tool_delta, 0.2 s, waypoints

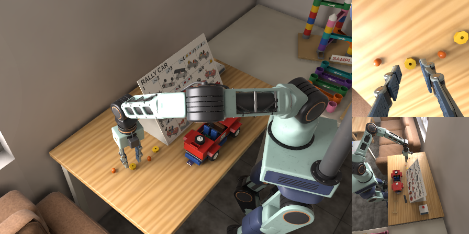R -154 1085 805, 0 100 0, 85 0 52, 41. Base. Camera 1138, 1 73 69, 100 -1 0

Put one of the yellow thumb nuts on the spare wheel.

R500500502500500500500
